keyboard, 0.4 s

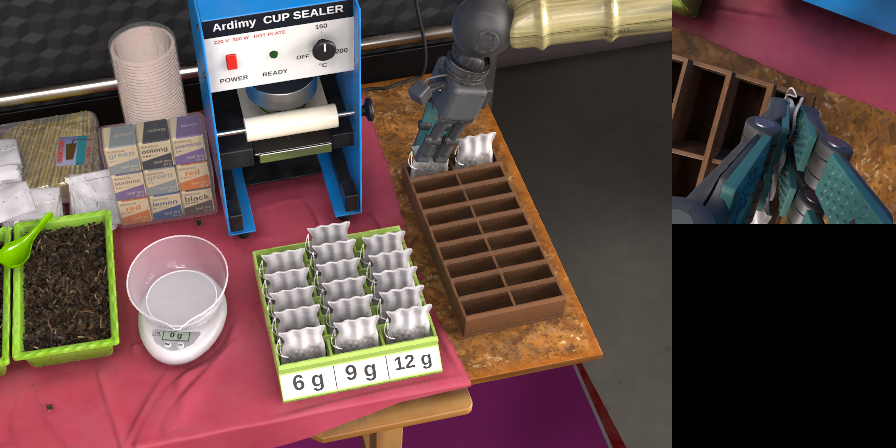R 120 1191 1217, -27 96 -6, -24 -1 97, 6. Base. Camera 1274, -2 74 67, 100 2 0

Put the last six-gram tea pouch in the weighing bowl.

> r63 x3
